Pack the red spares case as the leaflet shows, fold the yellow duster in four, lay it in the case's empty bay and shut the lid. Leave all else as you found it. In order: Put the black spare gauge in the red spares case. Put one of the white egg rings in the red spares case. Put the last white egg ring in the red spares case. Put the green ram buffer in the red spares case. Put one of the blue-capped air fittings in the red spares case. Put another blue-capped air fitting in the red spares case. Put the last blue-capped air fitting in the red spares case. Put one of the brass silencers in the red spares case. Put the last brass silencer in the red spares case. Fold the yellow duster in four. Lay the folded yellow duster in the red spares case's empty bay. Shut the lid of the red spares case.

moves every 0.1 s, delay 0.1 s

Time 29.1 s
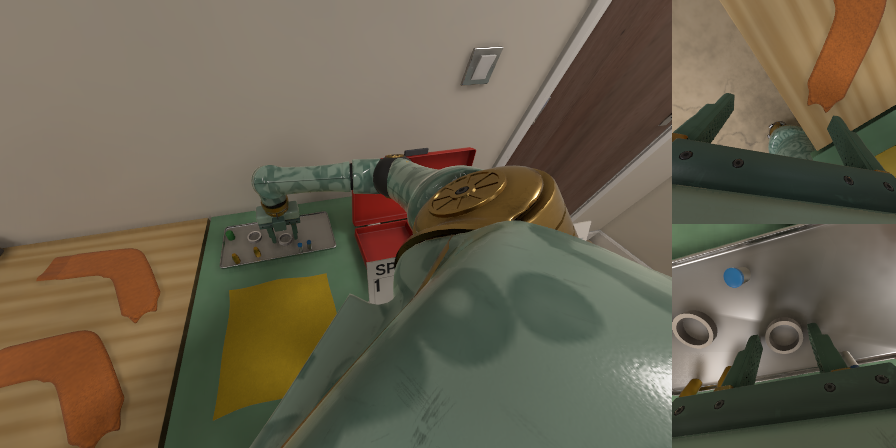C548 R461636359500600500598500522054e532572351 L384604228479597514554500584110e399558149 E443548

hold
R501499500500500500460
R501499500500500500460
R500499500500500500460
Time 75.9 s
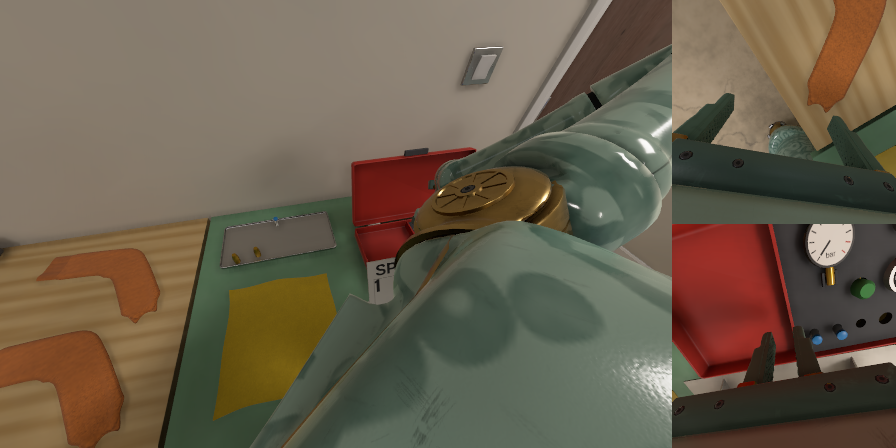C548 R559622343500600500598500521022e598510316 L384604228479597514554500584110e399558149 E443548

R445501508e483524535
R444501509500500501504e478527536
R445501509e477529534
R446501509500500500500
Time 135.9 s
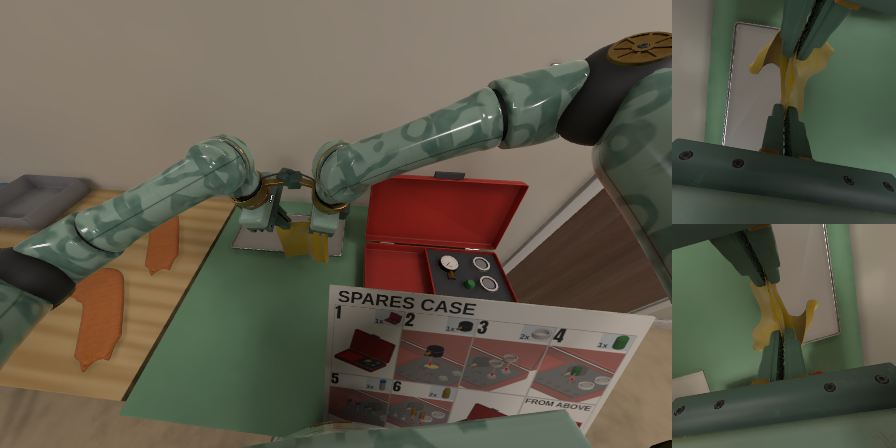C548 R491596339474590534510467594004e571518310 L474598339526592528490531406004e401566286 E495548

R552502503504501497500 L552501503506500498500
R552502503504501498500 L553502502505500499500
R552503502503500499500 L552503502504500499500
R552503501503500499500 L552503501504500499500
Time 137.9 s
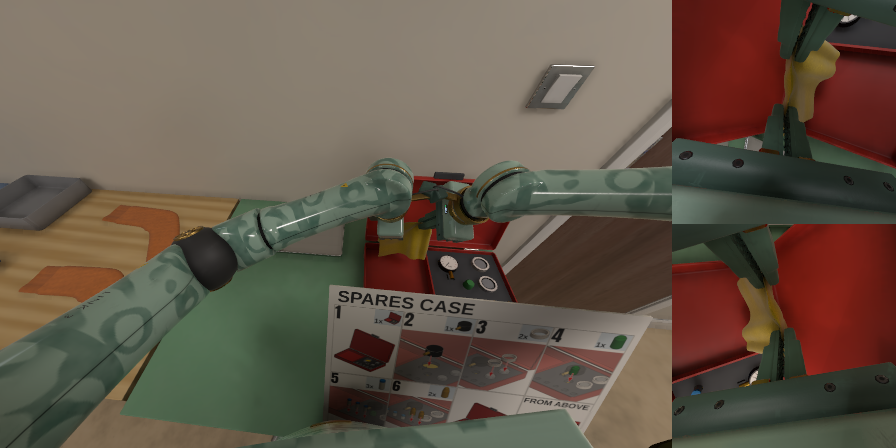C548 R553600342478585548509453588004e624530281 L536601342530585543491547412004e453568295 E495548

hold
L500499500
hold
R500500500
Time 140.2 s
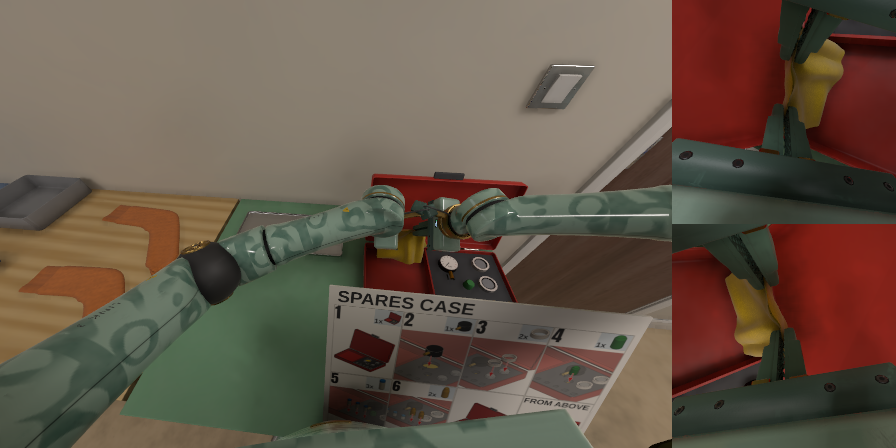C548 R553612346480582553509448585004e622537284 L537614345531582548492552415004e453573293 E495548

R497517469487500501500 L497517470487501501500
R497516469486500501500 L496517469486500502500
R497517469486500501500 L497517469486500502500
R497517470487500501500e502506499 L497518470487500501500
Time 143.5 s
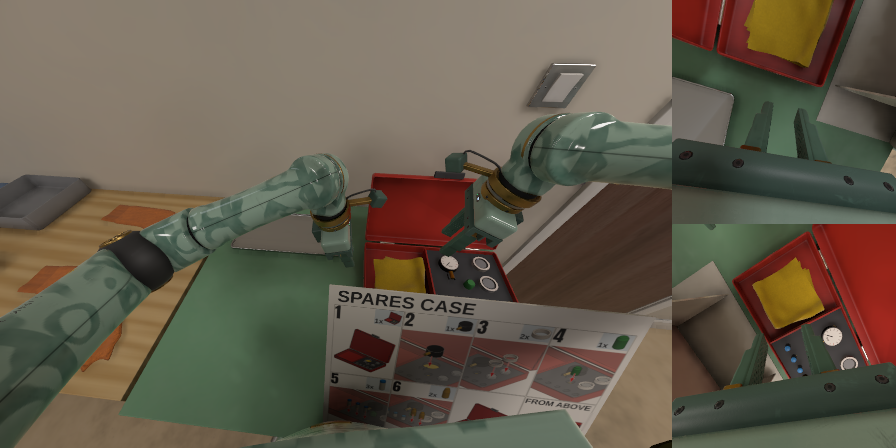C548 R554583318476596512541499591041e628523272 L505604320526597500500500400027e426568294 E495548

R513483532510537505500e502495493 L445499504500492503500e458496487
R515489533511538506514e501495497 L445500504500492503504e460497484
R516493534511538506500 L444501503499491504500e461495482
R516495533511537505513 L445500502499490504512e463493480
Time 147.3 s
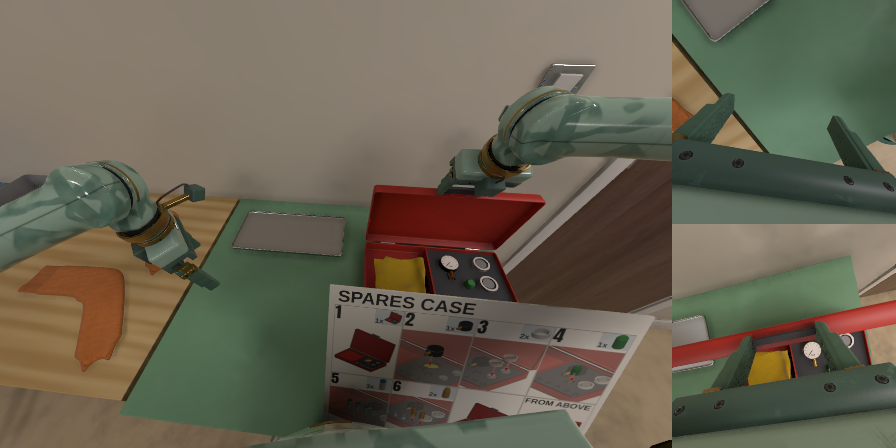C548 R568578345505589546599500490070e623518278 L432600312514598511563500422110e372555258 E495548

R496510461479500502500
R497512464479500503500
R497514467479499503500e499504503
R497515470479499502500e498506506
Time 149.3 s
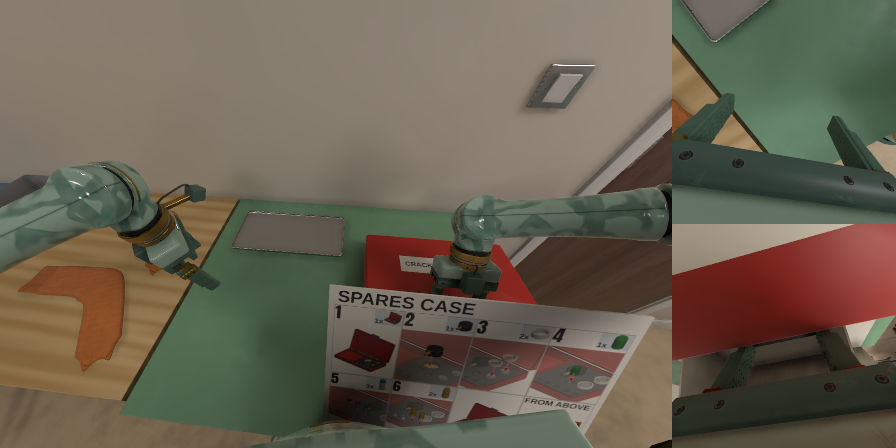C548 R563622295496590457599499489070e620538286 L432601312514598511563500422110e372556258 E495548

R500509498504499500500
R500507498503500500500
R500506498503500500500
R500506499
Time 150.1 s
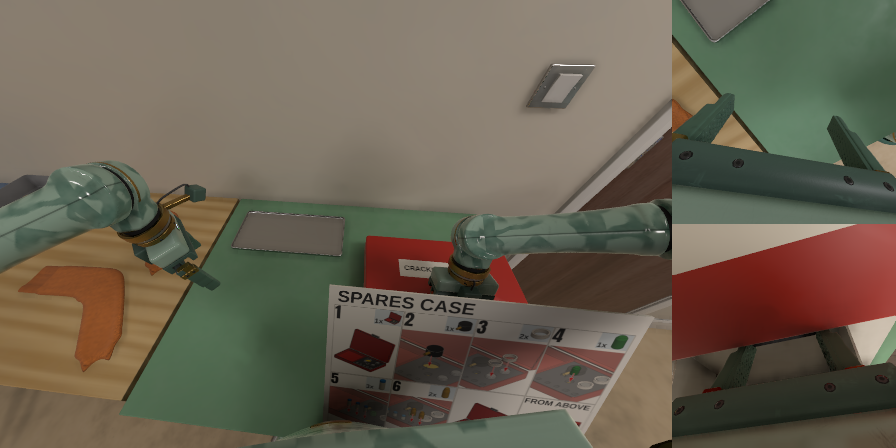C548 R563628295497594465599500490070e621541285 L432601312514598511563500422110e372556258 E495548

hold
R500499499499500501518
hold
R500499500
R500497500499499500500
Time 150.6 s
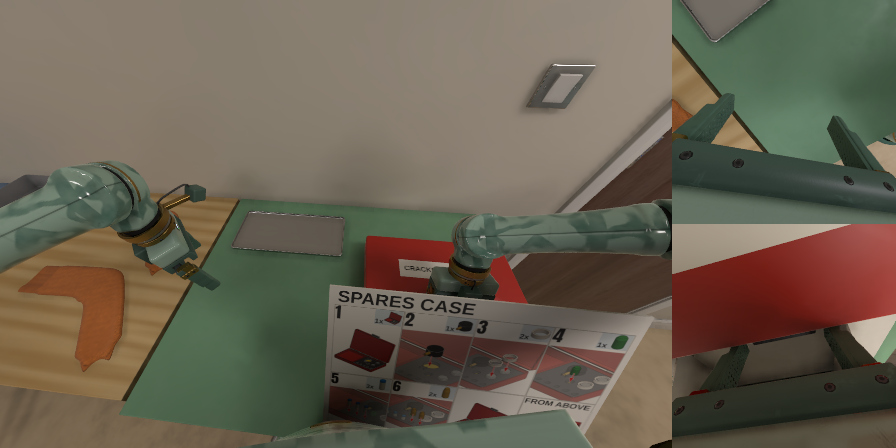C548 R563628295496593465599500489088e621541284 L432601312514598511563500422110e372556258 E495548

R500489499495499500500
R500481502491500501500
R502477517
R503478534500500500506
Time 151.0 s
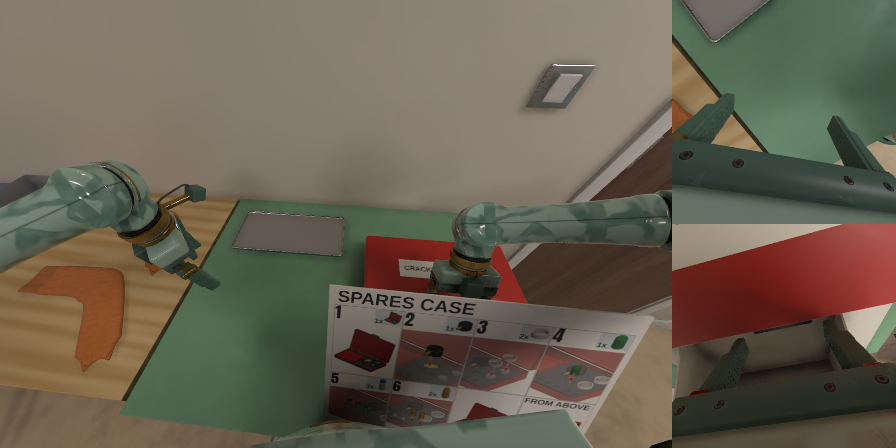C548 R563622296495590457599500490088e620540285 L432601312514598511563500422110e372556258 E495548

R504477545508500499500
R505477547513500498510
R504474542517500498500
R503474533519500498506
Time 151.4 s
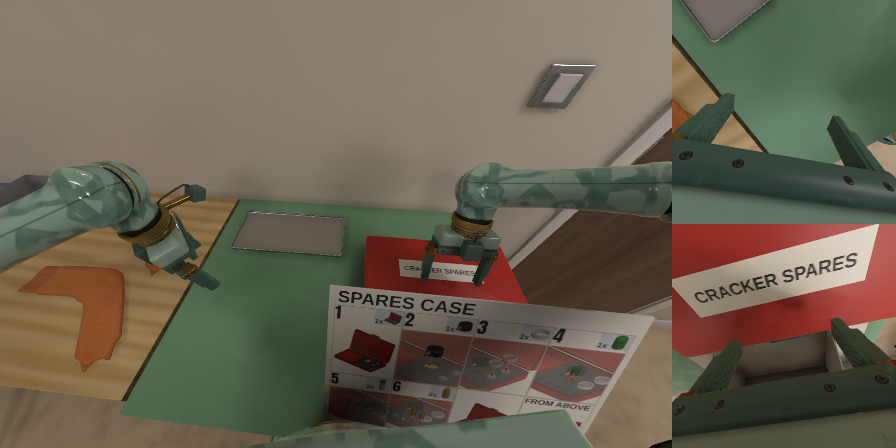C548 R565613314497595469599500490104e618534288 L432601312514598511563500422110e372556258 E495548

R503477524517500498500
R502483517513500499500
R501490510
R500496503502500500500
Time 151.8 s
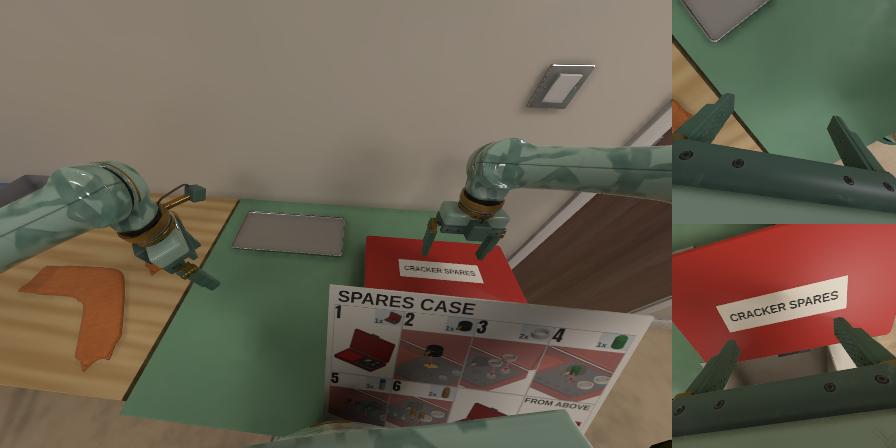C548 R566604324498600490599501490110e620530285 L432601312514598511563500422110e372556258 E495548

hold
hold
hold
R500500500
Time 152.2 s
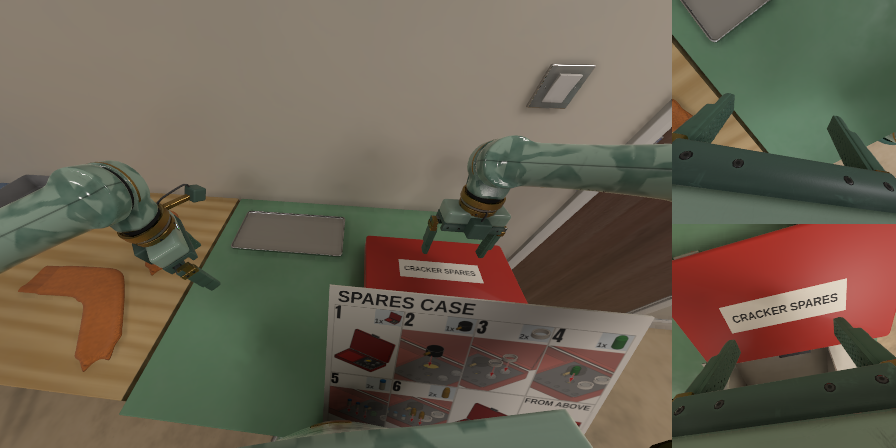C548 R566603324499600491599500490110e621530285 L432601312514598511563500422110e372556258 E495548

hold
hold
hold
hold
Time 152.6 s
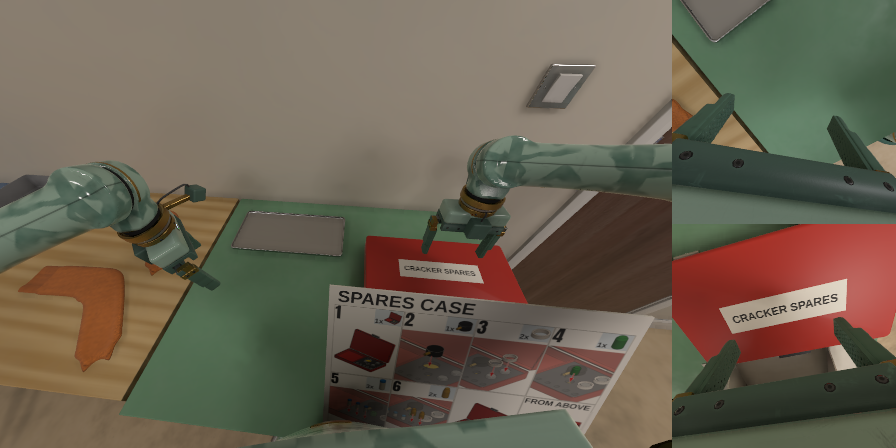C548 R566603324499600491599500490110e620530285 L432601312514598511563500422110e372556258 E495548

hold
hold
hold
hold
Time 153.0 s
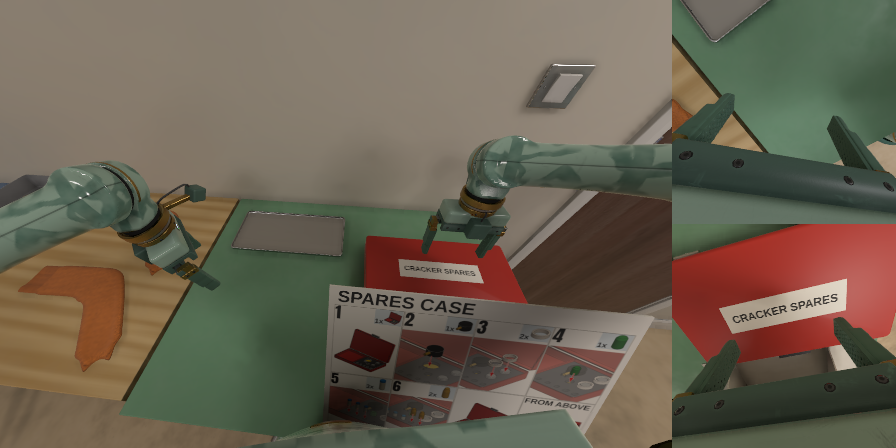C548 R566603324499600491599500490110e620530285 L432601312514598511563500422110e372556258 E495548

done
